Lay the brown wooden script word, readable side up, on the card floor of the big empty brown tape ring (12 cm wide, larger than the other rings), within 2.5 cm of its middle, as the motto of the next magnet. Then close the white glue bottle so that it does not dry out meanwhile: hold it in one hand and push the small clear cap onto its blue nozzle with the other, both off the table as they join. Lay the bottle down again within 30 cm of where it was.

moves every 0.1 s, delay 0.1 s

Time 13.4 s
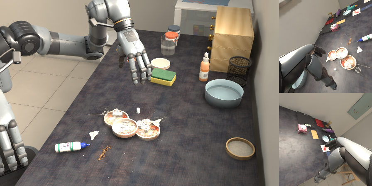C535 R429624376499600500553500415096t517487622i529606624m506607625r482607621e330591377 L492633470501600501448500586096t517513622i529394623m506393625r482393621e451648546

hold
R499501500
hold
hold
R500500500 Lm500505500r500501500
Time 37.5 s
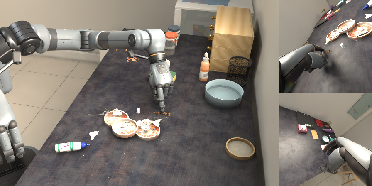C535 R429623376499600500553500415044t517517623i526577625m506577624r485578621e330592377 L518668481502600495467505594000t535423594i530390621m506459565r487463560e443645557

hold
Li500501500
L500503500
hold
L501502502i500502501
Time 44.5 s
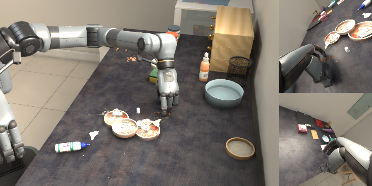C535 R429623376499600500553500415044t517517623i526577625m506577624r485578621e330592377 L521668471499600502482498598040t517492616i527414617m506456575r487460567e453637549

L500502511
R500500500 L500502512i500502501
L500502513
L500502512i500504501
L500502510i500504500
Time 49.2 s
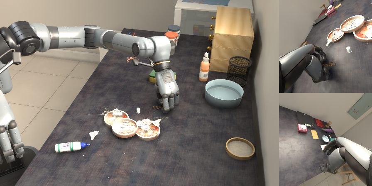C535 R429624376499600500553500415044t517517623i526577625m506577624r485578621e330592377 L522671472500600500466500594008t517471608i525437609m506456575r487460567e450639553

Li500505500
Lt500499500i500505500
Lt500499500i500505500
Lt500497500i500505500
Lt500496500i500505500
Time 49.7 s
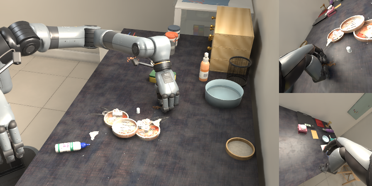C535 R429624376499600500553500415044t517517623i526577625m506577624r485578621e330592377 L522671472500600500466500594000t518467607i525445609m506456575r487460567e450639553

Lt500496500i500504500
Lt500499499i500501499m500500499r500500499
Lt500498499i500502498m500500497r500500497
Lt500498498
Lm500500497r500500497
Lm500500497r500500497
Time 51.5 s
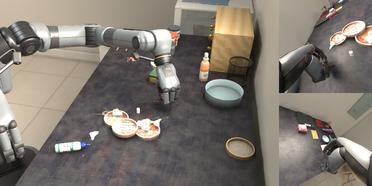C535 R429624376499600500553500415044t517517623i526577625m506577624r485578621e330592377 L523662472500600500466500594000t517467607i525446609m506456569r487459561e452636551

L519483482499491499500
L526490476498487498500
L531497473498484497500e516480482
L533501471497483496500e516476481
Re500503500 L533501470497483496500e516479478
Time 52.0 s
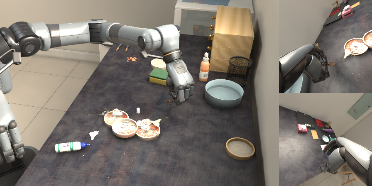C535 R429623376499600500553500415044t517517623i526577625m506577624r485578621e330592377 L533657461502600498449503586000t517467607i525446609m506456569r487459561e459628544

L532500471497483496500
L533499471497483496500
L533501471497483496500
L533501469497483496500
L532501467497483496500t502497500i500503499m500500499r500500499
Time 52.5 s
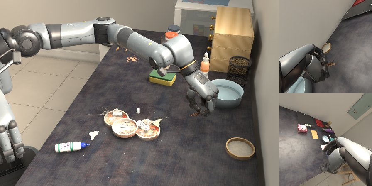C535 R429623376499600500553500415044t517517623i526577625m506577624r485578621e330593377 L553657444509600495423510563000t517467607i525446609m506456569r487459561e469626523

L531500467497483495500
L531500468497484495500
L530501469498484496500
L527504472498486496500
L523508475499490496500
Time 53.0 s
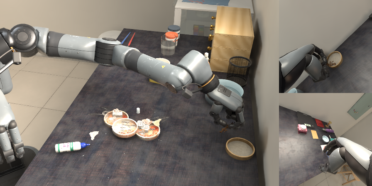C535 R429623376499600500553500415044t517517623i526577625m506577624r485578621e330593377 L569658429515599494409516538000t518467608i525446609m506456568r487459560e472630498

L517513482500494497500
L511515487
L508513492
L505508495t500496498i500503498
L502504497500500499500
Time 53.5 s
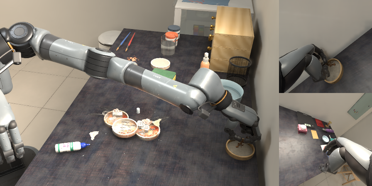C535 R429624376499600500553500415044t517517623i526577625m506577624r485578621e330593377 L578665420517598495406518528000t518467608i524447609m506456568r487459560e468626473

L500501499e500501501
hold
hold
hold
hold
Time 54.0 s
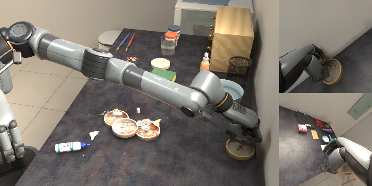C535 R429624376499600500553500415044t517517623i526577625m506577624r485578621e330593377 L578666420518598495406519528000t517466608i524447609m506456568r487459560e466625470

hold
L500504500
L499508499
L499510498
L499512499
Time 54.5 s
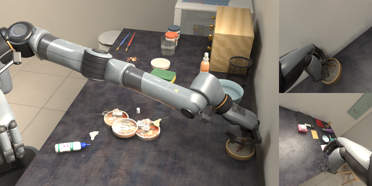C535 R429624376499600500553500415044t517517623i526577625m506577624r485578621e330593377 L578667419518598495406519528000t517466608i524447609m506456568r487459560e466626469

L499510500
L500508501e498501497
Le498498495
hold
L500501500
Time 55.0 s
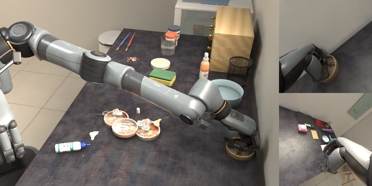C535 R429623376499600500553500415044t517517623i526577625m506577624r485578621e330593377 L578672419518598495406519528000t517466607i525447609m506456568r487459560e465627468

hold
hold
Lt502496499i500505498
L500501500t501497499i499504499
Lt500499499i500501499
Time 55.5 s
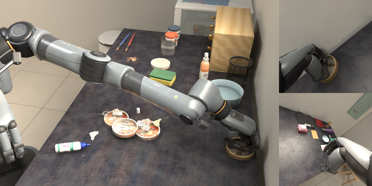C535 R429624376499600500553500415044t517517623i526577625m506577624r485578621e330593377 L578672419518598495406519528000t517466608i524447609m506456568r487459560e465627468

Lt500501500i500499499
Lt500502500i500498499
Lt500503501i500498500
Lt500504500i500497500
Lt500505501i500496500
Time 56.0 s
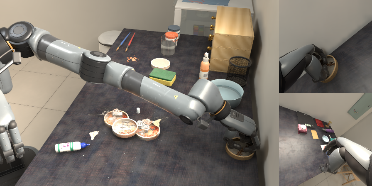C535 R429624376499600500553500415044t517517623i526577625m506577624r485578621e330593377 L578672419518598495406519528000t517466607i525445609m506456568r487459560e465627468

Lt500506501
Li501496501
Lt499505501
Li500497501
L501497500t500500501m500500507r500501506
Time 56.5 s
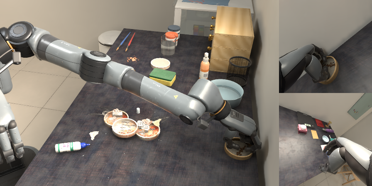C535 R429624376499600500553500415044t517517623i526577625m506577624r485578621e330593377 L578672419518598495406519528005t517470607i525441609m506456568r487459560e465627468

L500491500t500499499i500501499
L499482499t501494498i500505497m500500503r500500502e503498506
L496476499500501500500t501492497i499508496m500500497r500500497e503504508
L491477503500503501500t500499501i500497501m500500501r500500501e505517518
L487480507501504501500e505525527
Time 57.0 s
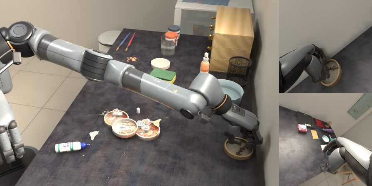C535 R429624376499600500553500415044t517517623i526577625m506577624r485578621e330593377 L577664419518598494406519529000t518465606i525446606m506456571r487460563e467629472

L486479511501504500500e505523528
L479479512501506501500t500501501i500498501e504520531
L471477514501509503500r500500501
L471478514501509503500
L475482512501508502500
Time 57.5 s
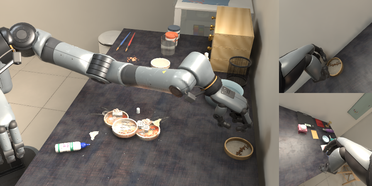C535 R429624376499600500553500415044t517517623i526577625m506577624r485578621e330592377 L566651426516599494410517540004t517468608i525439609m506456575r487460567e469640490

L481488508501506502500
L487492505501504502500
L492496502
hold
L499500499500501501500
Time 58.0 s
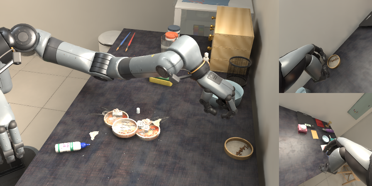C535 R429624376499600500553500415044t517517623i526577625m506577624r485578621e330592377 L559646430514599495413515547004t517468608i525439609m506456575r487460567e469642495

L500500500
hold
hold
hold
Lt500502502i500497504m500500502
Lt499510510i501486513m500499515
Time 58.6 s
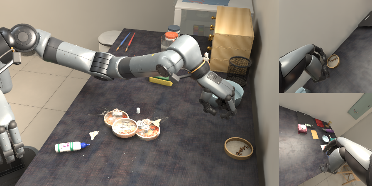C535 R429624376499600500553500415044t517517623i526577625m506577624r485578621e330592377 L559646430514599495413514548004t517468608i525439610m506456575r487460567e469642495

Lt499526515i502469516m500481537
Lt500536512i503464510m500450546
Lt501533505i503472502m500441533
Lm500461514
Lm500481500
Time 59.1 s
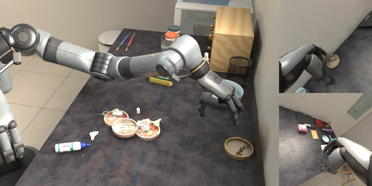C535 R429624376499600500553500415044t517517623i526577625m506577624r485578621e330592377 L559646430514599495413514548092t517509623i529398624m506402625r487460567e469642495

Lt500504499i500496499m500491499
hold
R501501502 L499500500t500491501i499507501m500506500
R502503506500501500500 L496500502500501500500t500484501i499511501m500513500
R505505511500503500500 L492499505500502501500t500484501i499511501m500513500
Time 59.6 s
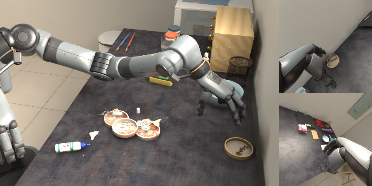C535 R429624377499600500552500415044t517517623i526577625m506577624r485578621e330592377 L558646430514599495413514548092t517507623i529399625m506398624r487460567e469642495

R508508517500505500500 L487499508501504501500t500488500i499511500m500512500
R511513524500506500500 L482500510501506501500t500488500i499512500m500512500
R514517531500508500500 L478500514501507502500t500485500i499511500m500512500
R517519537500509500500 L473499516501509503500t500486500i499511500m500512500
R519521541500510500500 L468498519502510503500t500490500i499511500m500512500
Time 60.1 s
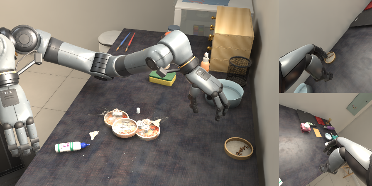C535 R435631389500600500542501409044t517517623i526577625m506577624r485578621e339592381 L549646436512599495418512556051t517485624i527417625m506418624r487460567e468646502

R519522542499511500500 L465499520502511503500t500492500i499512500m500512500
R520522543499511500500 L463499521502512503500t500502500i500501500m500501500
R519524541500510499500 L463499522502512503500t500495499i500503499m500502499r500500499
R517527537500508499500e527499530 L463498522502512503500t500499500i500504500m500503500r500500499
R513528529500507500500e522495529 L462498521502512504500t500497500m500504500r500500499
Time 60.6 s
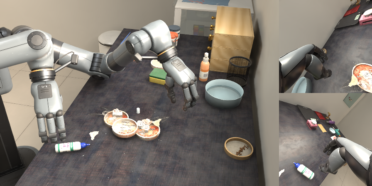C535 R446644412500600500523500403044t517517623i526577625m506577624r485578621e358595394 L530645448508600496432508573033t517477623i526427625m506428624r487460567e463654516

R500500500500500500500e500500500 L500500500500500500500t500501500i500501500m500500501r500500501
Lt500493499i500503499m500502499r500500499
Lt501486497i500506498m500506498r500500497
L499499501500500499500t501482495i499508498m500508497r500500497
Lt501487496m500506498r500500497
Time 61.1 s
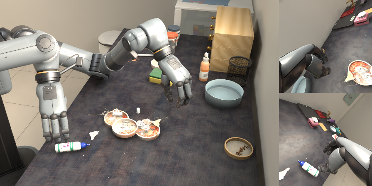C535 R447646413500600500522500402044t517517623i526577625m506577624r485577621e361594398 L528644448507600496433507574016t518467622i525434623m506434623r487460564e462655517

Lt499510502i500496501m500496502r500500499
Lt499515504r500500503e501493509
L501501501r500500504e503481524
Li500498501e503472532
L500499501e502469531
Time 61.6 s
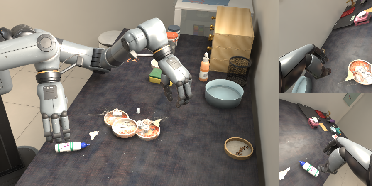C535 R447645414500600500522500403044t517517623i526577625m506577624r485577621e361594398 L528644449508600497433508574025t517474623i525432624m506432624r487460566e462651523

R499499500 L500500501e500466529
L500501501499500501500e498465527
L500500501e498463522
L500499502e497463518
Le496462515
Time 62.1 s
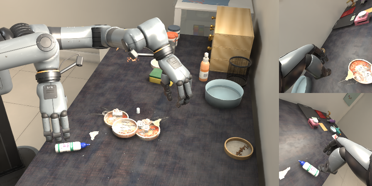C535 R447645414500600500522500403044t517517623i526577625m506577624r485577621e361594398 L528644449507600496433508574026t517475623i525432625m506432624r487460567e462632538

Le496468511
L500500500
hold
hold
hold
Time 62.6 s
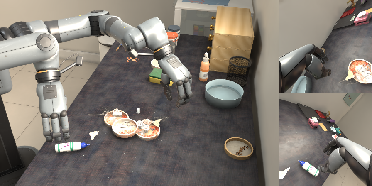C535 R447645414500600500522500402044t517517623i526577625m506577624r485577621e361594398 L528644449507600496433508574026t517475623i525432625m506432624r487460567e461620542

hold
R501503502 L495499502500501500500
R502506505500501500500e503498505 L490500505501503500500
R503511509500502500500e506497509 L483500510501505501500
R504514511500503500500e507500510 L476499514501507502500
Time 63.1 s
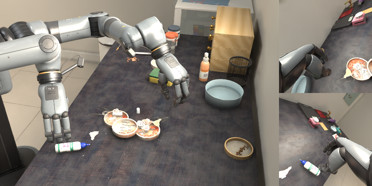C535 R447647415500600500521500402044t517517623i526577625m506577624r485577621e362594399 L525644450507600496436507576026t517475623i525432625m506432624r487460567e460622543

R505516512500503500500 L468498518502509503500
R505515511500502499500 L463499521502511503500
R503512509500502499500 L461504522502512503500
R502508506 L463511521503511504500
R501504503 L472518515502508503500
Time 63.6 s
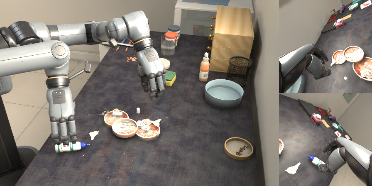C535 R450655421500600500517500401044t517517623i526577625m506577624r485577621e367596404 L506645462503600498451503587026t517475623i525432625m506432624r487460567e452634551

L483522509501505502500
L491520504501503501500
L494514502501502501500
L497507501
Le499497502
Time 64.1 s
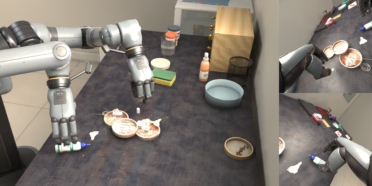C535 R450655421500600500517500401044t517517623i526577625m506577624r485577621e367596405 L499654466501600500457500590026t517475623i525432625m506432624r487460567e445642556

L500500500
hold
hold
R500503499 L500503500
R499507499 L500508501
R498513499 L500514501
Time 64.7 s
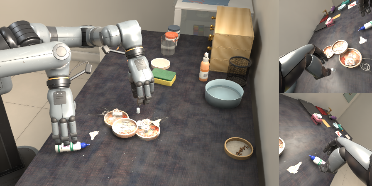C535 R450656421500600500517500401044t517517623i526577625m506577624r485577621e367596404 L499655466500600500457500590026t517475623i525432625m506432624r487460567e445641556

R498518498500499500500 L500518501
R498520499 L500519500
R499518500 L500519500
R500514500 L500515500
R500510499 L500510501
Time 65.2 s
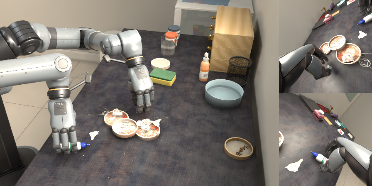C535 R449665421500600500518500402044t517517623i526577625m506577624r485577621e367600403 L500664466500600500457500590026t517475623i525432625m506432624r487460567e442644558

L499505500
hold
R500500500
Rt500503500i500498500m500497500r500497500 L500500500t500497500i500503500m500503500
Rt500505500i500495500m500495500r500495500 Lt500495500i499505500m500505500
Rr500495500 Li499506500
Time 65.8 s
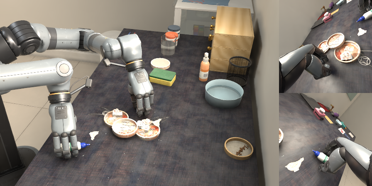C535 R449668421500600500518500402043t517517623i526576625m506576624r485577621e368602403 L499667466500600500457500590026t517475623i525432625m506432624r487460567e441645558

Rt500504500i500495500m500495500r500495500 Lt500496500i499506500m500505500
Rt500504500i500496500m500495500r500495500 Lt500496500i499506500m500505500
Ri500496500m500495500r500495500 Li499506500m500505500
Rt500504500i500496500m500495500r500495500 Lt500496500i499506500m500505500
Rt500504500i500496500m500495500r500494500 Lt500496500i499507499m500505500
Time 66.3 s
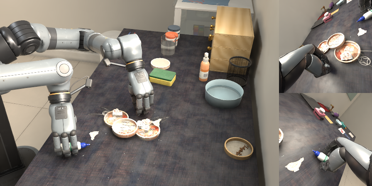C535 R449668421500600500518500402029t517523623i526569625m506568624r485569621e368602403 L499667466500600500457500590011t517468623i525441625m506440625r487460567e441645558

Rt500504500i500496500m500495500r500494500 Lt500496500i499506499m500505500
Rt500499500i500496500m500499500r501494500 Lt500501500i500502499m500505500
Ri500495500m500501500r501494500 Lt500496499i500504499m500501499
Rt500506498i500498499m500498499r500499499 Lt501489496i499507497m500503497r500500498
Rt501519495i500494498m500495498r500498499 Lt502481494i499510496m500505496r500500497
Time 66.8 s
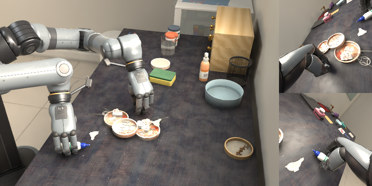C535 R449668421500600500518500402024t517524624i525564625m506564625r486561622e368602403 L499667466500600500457500590005t517467624i524445625m506447625r487460567e441645558

Rt502529491i499490496m500492497r500497499 Lt503481494i499510496m500506497
Rt502528491i499487495m500492497r500496499 Lt503483494r500500497
Ri499486495 Lt502487496i499509497m500505498r500500497
Rr500495498 Lt502490497i499508497m500504498
Lr500500497
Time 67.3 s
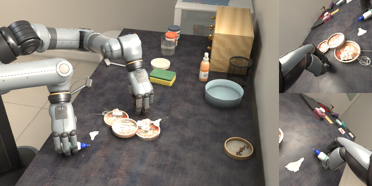C535 R449668421500600500518500402020t517528623i525564624m506563624r486562621e368602403 L499667466500600500457500590001t516464623i524445625m506447624r487460562e441645558

hold
R500499500 Lr500500497
R500494500 L500496500
R500488500 L500492500
R501483500501499497500 L500486500r500499499
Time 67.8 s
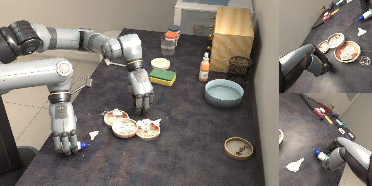C535 R449667421500600500518500402020t517527623i525564624m506563624r486561621e368601403 L499666466500600500457500590002t517464623i524445625m506447623r487460558e441645558

R502480499502498494500 L500480500
R504484498503497490500 L499473498500500501500
R507490498504497486500 L498470494499500502500r500499499
R509493497505496484500 L496469485497500506500
R509492497506496483500 L493470477496500510500e520483487
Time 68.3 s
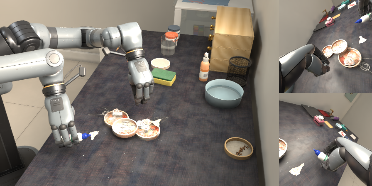C535 R452659420515599505522501402020t517528623i525564624m506563624r486561621e363598398 L499654465499600499457500590002t517464623i524445625m506447623r487458557e445642556

R509493497506496483500 L491473471495500512500e521481485
R508493497505496483500 L490475467493500513500e519483484
R509493497505496483500 L490475466493500513500t502488496r500499500
R509493497506496483500 L490476467493500513500t502487496i499509497
R509494497506496483500e485513485 L489477467493500513500t503485495i499510496m500505498
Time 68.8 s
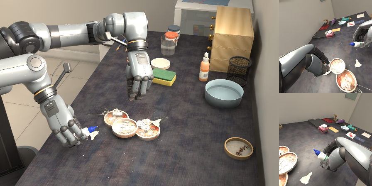C535 R459654419547586518531503405020t517528623i525564624m506563624r486561621e352600387 L493638447475596488458500591002t517464623i524445625m506447623r486457557e458630545

R509493497505496482500 L489477466493500513500t503484494i499511496m500506497
R509494497505496483500 L490477467493500513500
R508494497505496485500 L490479468493500512500
R507495498504497487500 L487489472493500510500
R506496499503497489500 L484501477495500508500e503498496
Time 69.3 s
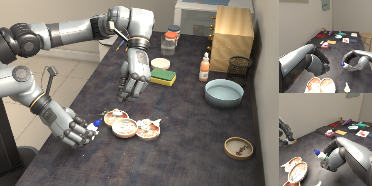C535 R464650418567568529538502408020t517528623i525564624m506563624r486561621e347606382 L486627430454586479458500591001t517463623i524445625m506447624r486457557e464622537

R504498500502498492500 L485510485497500505500e500501501
R502499499502499495500 L488514492
L491513497t502488496i499511496m500504498
L494509498t501490497i499509497m500503499
R500500500 L497505499
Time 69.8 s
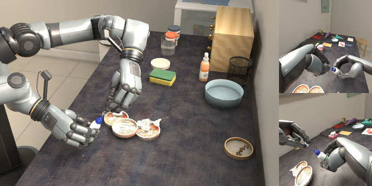C535 R466649418574557534541500409020t517528623i525564624m506563624r486561621e345610380 L479631423447581475458501591001t517463623i524445625m506447624r486457557e464622536

L499502500
Li499509496
hold
hold
L498500499
